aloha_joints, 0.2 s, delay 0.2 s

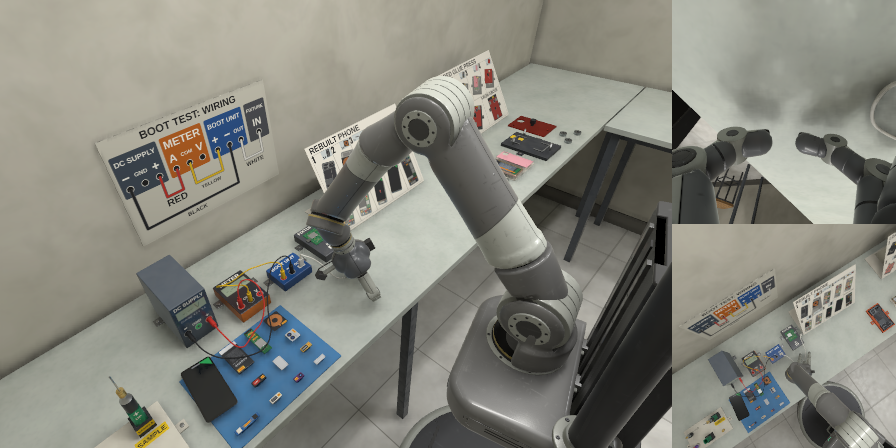R joints 4 31 -1 117 -33 58 31, 456 -101 845, -28 -21 -94, 77 -63 -9, 22, tips 0 -24 158, 30 125 157, 0 22 160, -30 124 157. Torso joints 718. Base. Camera 84 592 1721, 43 -64 -63, -85 -52 -6
[0.074, 0.540, -0.017, 2.037, -0.571, 1.004, 0.549, 0.15, 0.000, -0.024, 0.158, 0.030, 0.125, 0.157, 0.000, 0.022, 0.160, -0.030, 0.124, 0.157, 0.718, 0.000, 0.000, 0.000]

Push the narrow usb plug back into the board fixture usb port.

[0.076, 0.509, -0.023, 2.106, -0.567, 0.958, 0.571, 0.14, 0.000, -0.024, 0.158, 0.030, 0.125, 0.157, 0.000, 0.022, 0.160, -0.030, 0.125, 0.157, 0.718, 0.000, 0.000, 0.000]
